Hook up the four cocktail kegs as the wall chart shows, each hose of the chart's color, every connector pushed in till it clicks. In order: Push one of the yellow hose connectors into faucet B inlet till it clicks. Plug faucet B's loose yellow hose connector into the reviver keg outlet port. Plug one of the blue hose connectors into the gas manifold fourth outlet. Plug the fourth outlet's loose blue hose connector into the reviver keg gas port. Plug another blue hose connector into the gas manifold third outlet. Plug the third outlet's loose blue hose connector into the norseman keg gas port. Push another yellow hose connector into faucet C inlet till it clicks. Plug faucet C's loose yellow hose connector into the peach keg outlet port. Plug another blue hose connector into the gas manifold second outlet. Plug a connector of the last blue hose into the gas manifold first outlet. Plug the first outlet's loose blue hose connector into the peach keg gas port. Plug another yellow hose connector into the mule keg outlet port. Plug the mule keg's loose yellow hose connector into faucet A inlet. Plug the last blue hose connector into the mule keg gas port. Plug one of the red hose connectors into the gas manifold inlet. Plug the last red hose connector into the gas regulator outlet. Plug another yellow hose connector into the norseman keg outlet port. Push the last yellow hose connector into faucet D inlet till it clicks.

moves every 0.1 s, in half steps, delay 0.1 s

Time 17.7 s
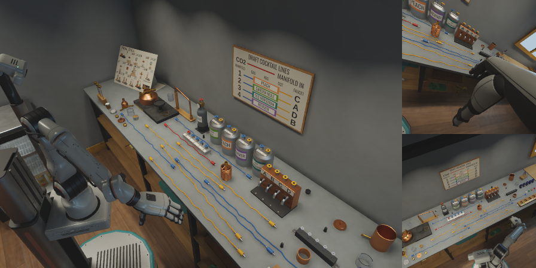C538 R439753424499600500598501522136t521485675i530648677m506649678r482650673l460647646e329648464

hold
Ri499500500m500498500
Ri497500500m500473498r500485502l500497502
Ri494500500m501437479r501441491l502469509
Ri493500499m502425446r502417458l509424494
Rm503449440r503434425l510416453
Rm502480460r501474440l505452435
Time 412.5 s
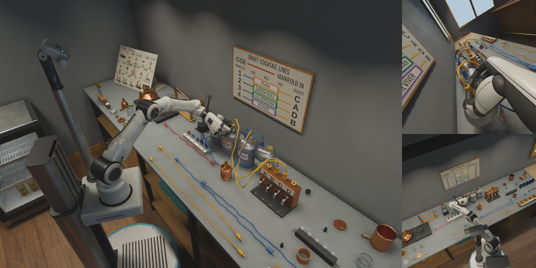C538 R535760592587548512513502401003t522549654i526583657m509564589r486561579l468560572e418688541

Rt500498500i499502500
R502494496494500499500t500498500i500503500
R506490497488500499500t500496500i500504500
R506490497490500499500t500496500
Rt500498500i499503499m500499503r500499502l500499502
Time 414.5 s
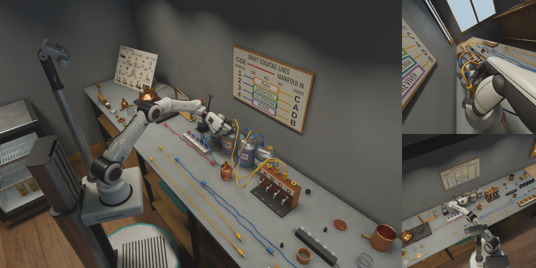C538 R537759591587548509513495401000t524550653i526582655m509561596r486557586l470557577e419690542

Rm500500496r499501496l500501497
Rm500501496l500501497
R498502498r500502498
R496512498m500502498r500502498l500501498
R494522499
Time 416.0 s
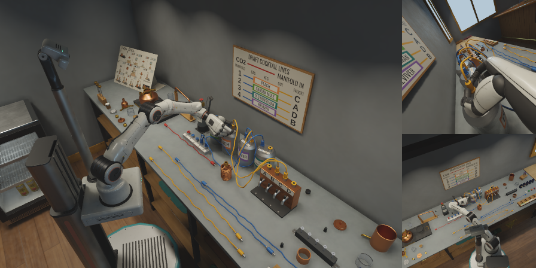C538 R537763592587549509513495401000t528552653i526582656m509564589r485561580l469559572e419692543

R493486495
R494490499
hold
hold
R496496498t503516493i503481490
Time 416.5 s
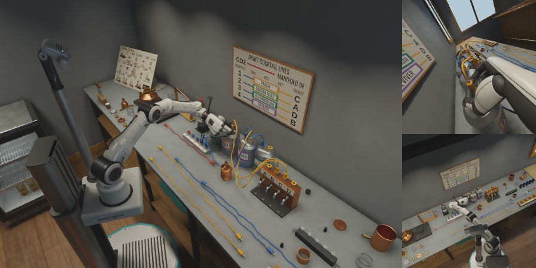C538 R537762591587548509513495401000t525554651i526582656m509564589r485561580l469559572e419691542

R498498498t501503499i501496499
Rt500499500i501500500
R494498501t500498499i501500499
R490498501t500498499i500500498
R484496500t500497500i500500498
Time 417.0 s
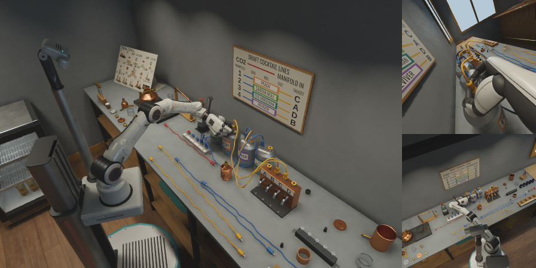C538 R537762590587548509513495401003t524552652i526587658m509564589r485561580l469559572e419691542

R470494497t500492501i499504497m500499505r500498503l501498503
R455490497t500490502i499506497m500499508r501496505l500498505
R437484491t500492502i499503497m500500508r500498509l501496506
R428484482t500495502m500500508r500499506l501499507
R452490483m500499507
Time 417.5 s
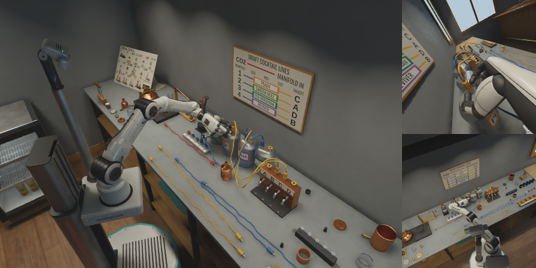C538 R526760589587548510514495401017t524541654i524595655m509563598r486558587l469555578e413681540

R481496490i500499501m500499506r500500503l500501504
Rr500500503
R500500498r500500503l501500502
R502498498t500502500i500498500r500499503l501499502
R519496494t500503499i500498499r500500502l501499501
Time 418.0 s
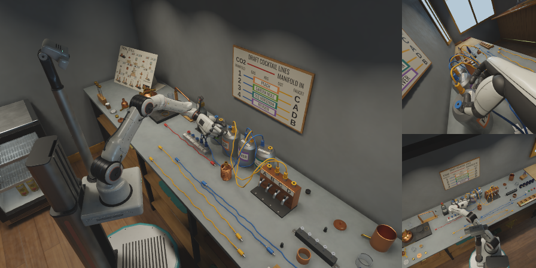C538 R522759588587548509513495401018t524539655i524595656m509562605r486557592l470556584e412680540

R537496492t501511496i502490496m500500497r500500498l501500498
R544498493t500501500i500498500m499500500r500500501l501500500
R538500496t500508498i501492498m500500498r500500498l500501498
R530500499t499495502i499504502m500500502r500500502l500500501
R526500499m500500502r500500501
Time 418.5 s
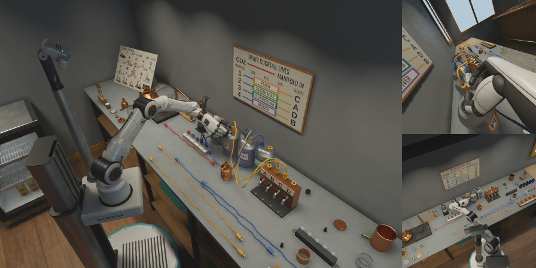C538 R532759587587548509513495401005t525548653i525587654m509562603r486557592l470556583e417685540

R514498498t500494502
R502498498
hold
hold
Rt500506500i500498501
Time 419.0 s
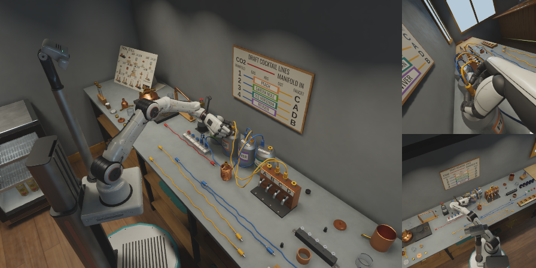C538 R535760587587548509513495401014t524541655i524592656m509562605r486557594l470555585e418686540

Rt500508500i500496501
Ri501495500
Rt500502500i501494500
Rt500501500i501494500
Ri500499500
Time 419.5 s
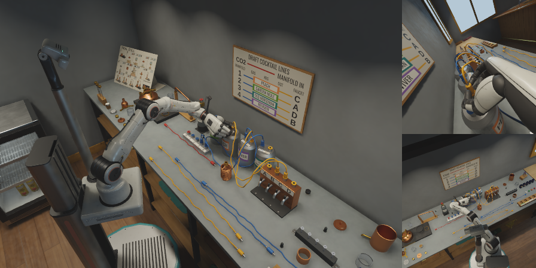C538 R535760587587548509513495401004t524548655i525586657m509562605r486557594l470555585e418686540

R500498498t501503498i501494497m500500499
Rt502515491i503483490m500500496r500501497l500501497
Rt503526485i505473483m500500495r500500496l501500496
Rt504529483i506472481m500500495r500500496l501501496
Rt504529484i506471482m500500495r500500496l501501496
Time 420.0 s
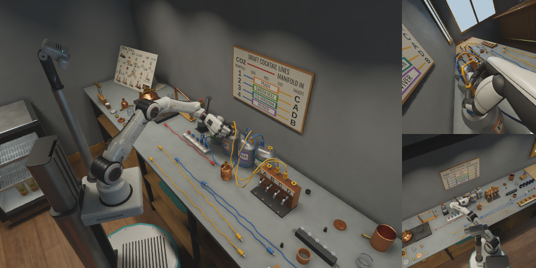C538 R535760587587548509513495401001t525551653i526583655m509562600r486557590l470556581e418686540

Rt504529484m500500496r500500496
Rm500500496r500501496l500501497
Rm500500496r500501496l500501497
Rm500500496r499501496l500501497
Rm500501496r499501496l500501497
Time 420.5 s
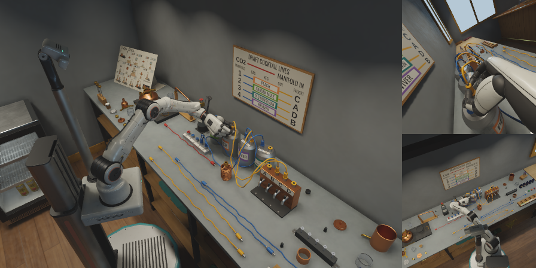C538 R535760587587548509513495401000t524551653i526583656m509562593r486558583l470558575e418686540

R498498498
R498506498m500502498r500502498l500501498
R498518500
R496528500
R494538501m500500499r499502499
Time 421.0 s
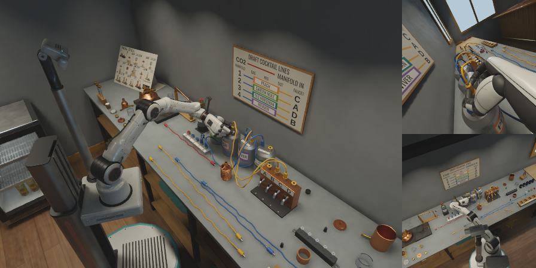C538 R535761587588547509513496401001t525551653i526583655m509564590r486560580l469559573e418687540

R492546503
R494548503
R494544503
R492536503
R492536503
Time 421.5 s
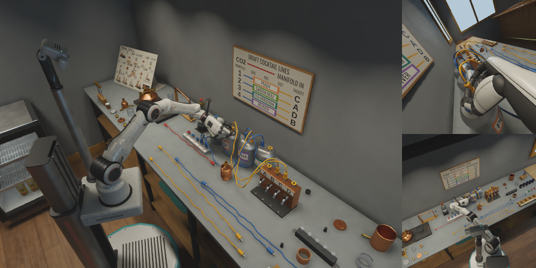C538 R535763588588547509513496401001t529552652i526584655m509564589r485561580l469559572e419689541

R492536503
R494536501
R496536496
R493536493
R491536491
